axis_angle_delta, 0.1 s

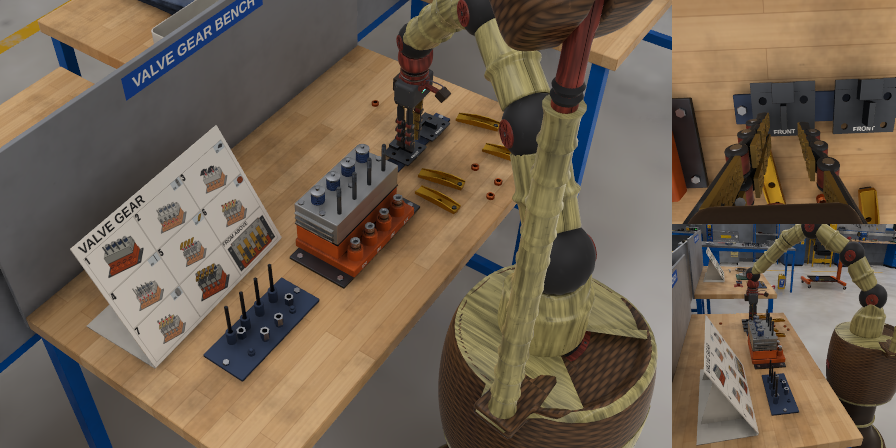R 618 -296 71, 1 0 -100, 16 -99 1, 32. Base. Camera -424 941 1451, 50 -47 -72, -70 -71 -2

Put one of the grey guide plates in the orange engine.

position: 0.0 0.0 -1.5; rotation: 0.21 0.30 -0.93 0.3; gripper: 2.0
base: 0.0 0.0 0.0
